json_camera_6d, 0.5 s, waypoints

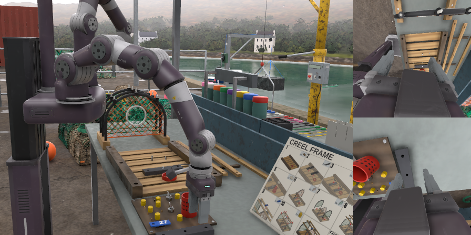R 65 289 1073, -3 98 21, 38 21 -90, 58. L -265 -222 1813, -2 98 21, 99 0 11, 94. Base. Camera 591, 2 -98 -21
{"right": {"position": [0.065, 0.289, 1.073], "rotation": [0.923, -0.051, 0.380, 0.382, 0.211, -0.900], "gripper": 0.058}, "left": {"position": [-0.265, -0.222, 1.813], "rotation": [-0.110, -0.214, 0.971, 0.994, -0.002, 0.112], "gripper": 0.094}, "base": [0.000, 0.000, 0.000]}

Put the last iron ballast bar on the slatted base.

{"right": {"position": [0.066, 0.291, 1.073], "rotation": [0.920, -0.058, 0.387, 0.390, 0.206, -0.897], "gripper": 0.058}, "left": {"position": [-0.263, -0.222, 1.811], "rotation": [-0.110, -0.216, 0.970, 0.994, -0.001, 0.112], "gripper": 0.094}, "base": [-0.013, 0.009, -0.004]}
